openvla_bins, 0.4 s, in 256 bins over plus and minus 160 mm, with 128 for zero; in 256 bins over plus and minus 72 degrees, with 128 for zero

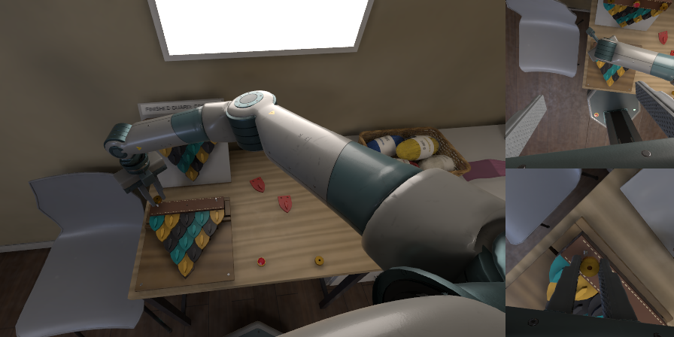R -315 99 787, 1 64 77, 70 -55 45, 26. L -361 -239 300, 0 64 77, 93 -28 24, 128. Base. Head -21 50. Camera 768, 0 -64 -77

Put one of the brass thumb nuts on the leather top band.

125 131 132 128 128 128 1 128 128 128 128 128 128 255 128 128 128 128 128
